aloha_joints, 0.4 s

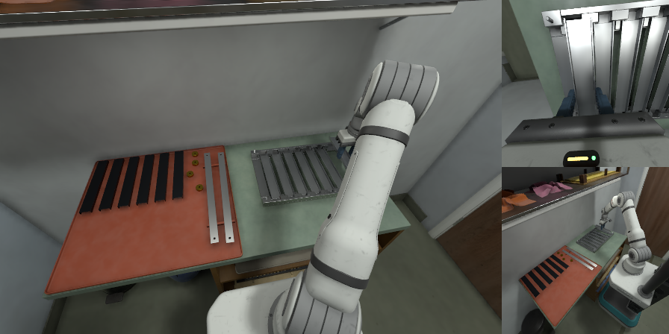R joints 36 43 86 3 48 -37, 570 -360 900, 7 0 -100, 2 100 0, 37. Torso joints 488. Base. Camera 2 135 1519, 67 -13 -73, -19 -98 0
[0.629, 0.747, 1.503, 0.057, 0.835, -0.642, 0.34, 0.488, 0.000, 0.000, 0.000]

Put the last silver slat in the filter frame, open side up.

[0.633, 0.763, 1.492, 0.057, 0.829, -0.645, 0.25, 0.488, 0.000, 0.000, 0.000]
